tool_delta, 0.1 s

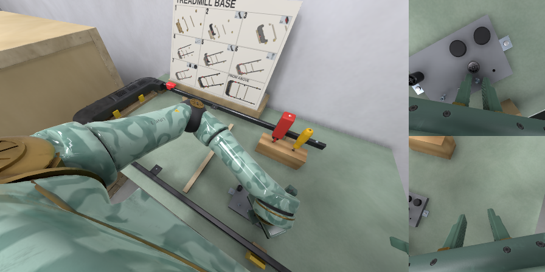R 472 400 10, 2 87 50, 100 -1 -3, 40. L 183 522 86, 16 99 5, 30 0 -95, 20. Base. Head 32 50. Camera 553, 0 77 64, 100 0 0

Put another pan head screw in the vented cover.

R500500500 L500500502500500500500 B500500500 E500500
